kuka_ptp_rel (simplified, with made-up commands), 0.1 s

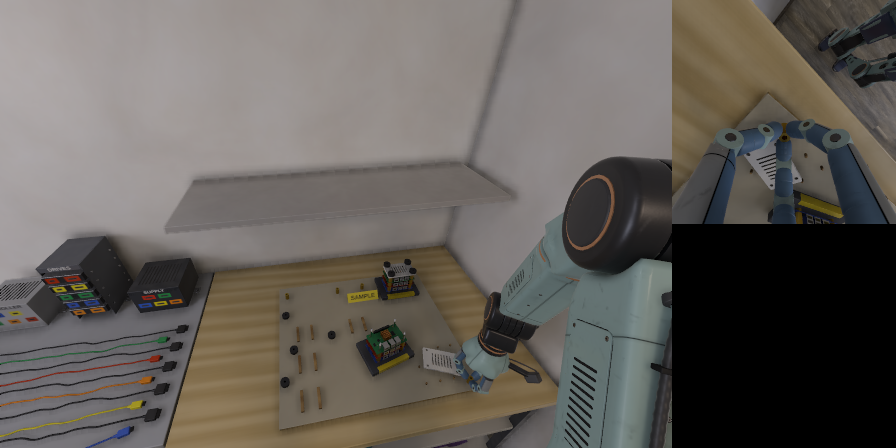R joints 30 27 129 7 19 -141, 320 -193 46, 1 -1 -100, -24 97 -1, 8, tips 0 -11 146, 10 5 146, -12 7 146. Torso joints 313. Base. Camera 57 195 734, 81 -14 -57, -17 -99 0

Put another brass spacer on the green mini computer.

PTP_REL {A1 -1.38, A2 -2.28, A3 -1.04, A4 0.11, A5 3.44, A6 1.90}
GRIP(0.0)
